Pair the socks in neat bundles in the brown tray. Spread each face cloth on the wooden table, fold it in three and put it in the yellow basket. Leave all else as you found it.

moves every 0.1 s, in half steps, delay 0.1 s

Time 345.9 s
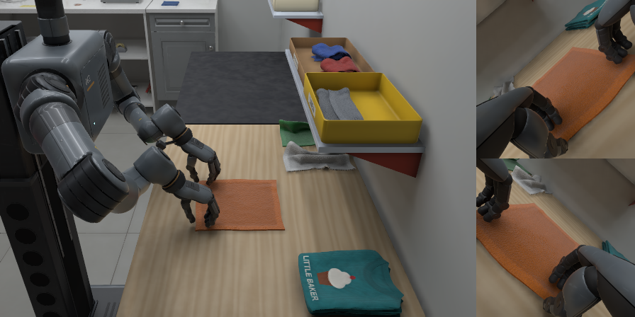C531 R475691485500600500599500512025t517526624i525567625m506567625r486568621e440607399 L475690532501600500401500516024t517473624i525433624m506433624r486433621e402657611

R496492501i500501500 L496492501
R497486500499500498500t500498500i500502500m500502500r500502500 L497488500499500498500t500502500i500498500m500498500r500498500
R497486500500500497500 L498486501
R498490501t500499500 L498490501500500497500m500499500
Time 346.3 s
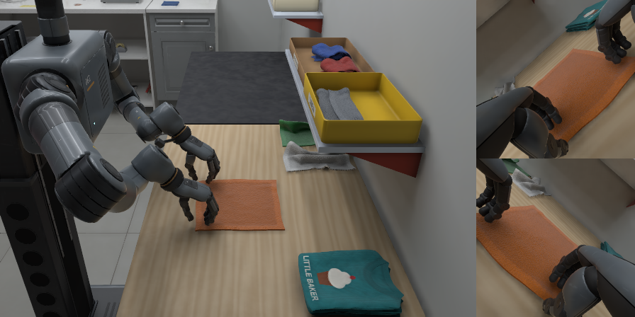C531 R474689485501600500599499513028t517525624i525569625m506569625r485569621e439606398 L475688532501600500401501516027t517475624i526431624m506431625r485431621e402656611

R500494500 L500494500
L500498500
R500500500
hold
hold
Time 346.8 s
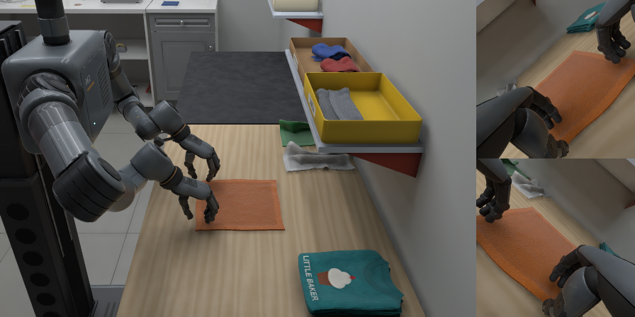C531 R474688485502600501599498513029t517524624i526569625m506570625r485570621e439606398 L475687532502600500401502516029t517476624i526430624m506430625r485430621e401656612

hold
R500506500499500498500 L499506498500498500500
R503510500500502497500 L499512498499496498500
R503512500500504497500 L499514498499496498500
R504512502500504497500 L500514500499496498500
